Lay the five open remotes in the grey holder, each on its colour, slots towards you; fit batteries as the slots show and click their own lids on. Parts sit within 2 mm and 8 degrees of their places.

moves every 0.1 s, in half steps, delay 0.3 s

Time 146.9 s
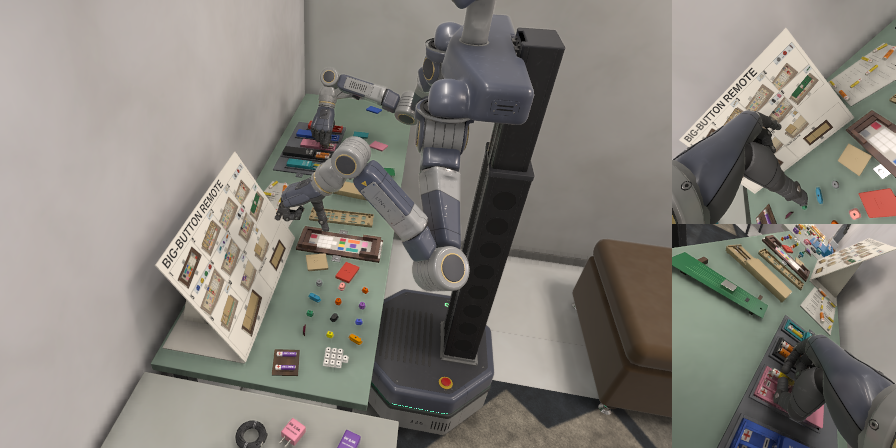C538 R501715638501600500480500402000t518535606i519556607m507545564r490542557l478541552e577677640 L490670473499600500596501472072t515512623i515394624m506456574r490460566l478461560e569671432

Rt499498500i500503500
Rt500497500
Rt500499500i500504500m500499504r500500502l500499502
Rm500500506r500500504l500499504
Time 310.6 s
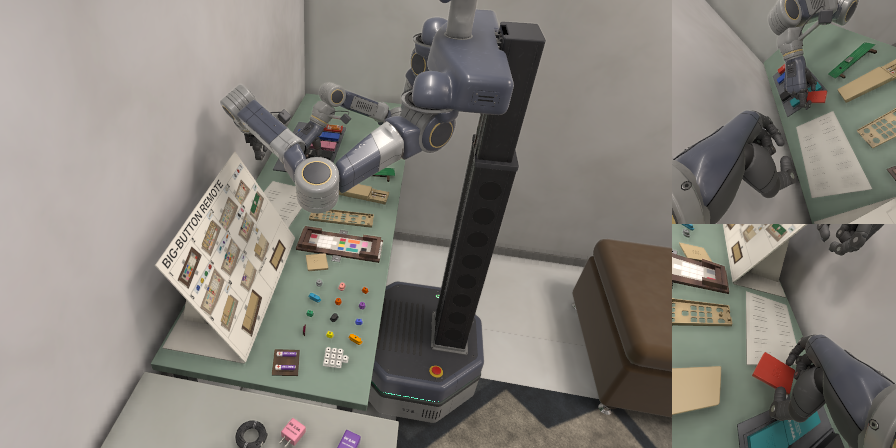C538 R487704594502600495426499433022t517521606i516573608m507544567r490541559l479540554e571687637 L458670545500600500488500401008t517469606i518437608m506457574r490459566l478461559e504637458

R521506602500478498500
R523506603500478498500
R524506603500476498500
R526508603500474498500
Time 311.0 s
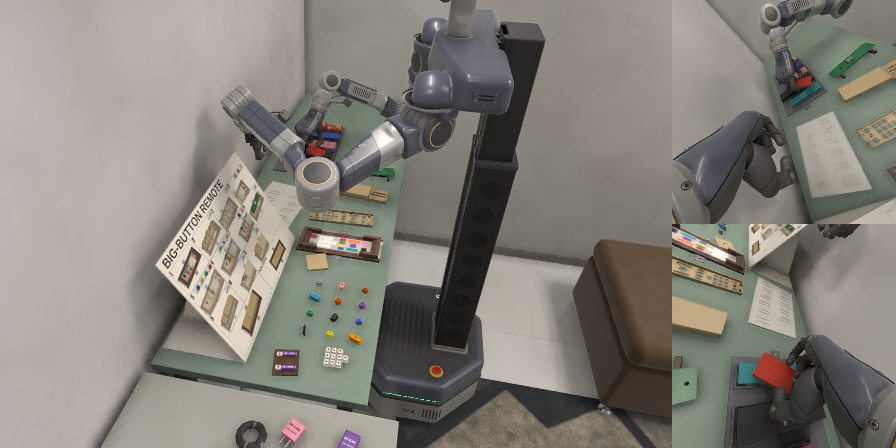C538 R491705621504600495441499420022t517521606i516573608m507544567r490541559l479540554e575683645 L458669545500600500488500401008t517469606i518437608m506457574r490459566l478461559e504637458

R529510602500474498500
R529510600500474498500e472444552
R529510600502474498500
R529512598502474498500
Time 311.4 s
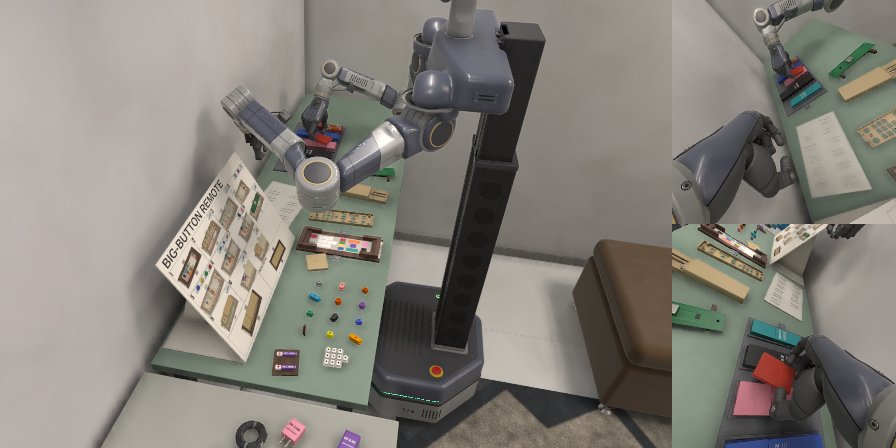C538 R495706642506600495455498411022t517521606i516573608m507544567r490541559l479540554e575676653 L458670545500600500488500401008t517469606i518437608m506457574r490459566l478461559e504637458

R529514587500474498500
R525516573500478498500
R516514551502484500500
R510512528502490500500
